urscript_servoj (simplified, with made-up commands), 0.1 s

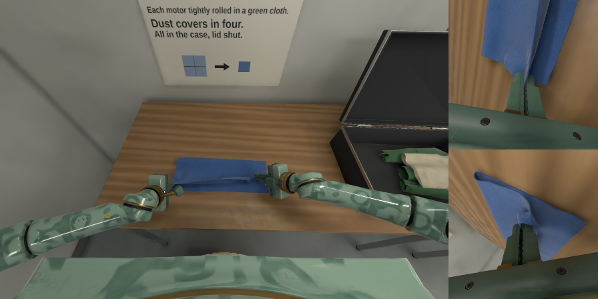R joints 36 50 -78 105 29 -26 -26, 417 -131 29, 48 56 -67, -76 -12 -64, 2. L joints 22 51 -70 117 11 -68 9, 391 204 28, 67 -10 -74, -74 0 -67, 2. Torso joints 400. Base. Head 0 54. Camera 118 0 627, 58 0 -81, 0 -100 0
right: servoj([0.6268, 0.8770, -1.3603, 1.8371, 0.5119, -0.4520, -0.4607])
right: rq_move(250)
left: servoj([0.3901, 0.8867, -1.2193, 2.0478, 0.1853, -1.1838, 0.1646])
left: rq_move(251)
set_torso([0.400])
set_base([0.000, 0.000, 0.0000])
set_head([0.0017, 0.9491])

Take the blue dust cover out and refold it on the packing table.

right: servoj([0.6439, 0.8818, -1.3919, 1.8408, 0.4576, -0.4489, -0.5349])
right: rq_move(255)
left: servoj([0.3841, 0.8866, -1.2203, 2.0472, 0.1751, -1.1821, 0.1687])
left: rq_move(255)
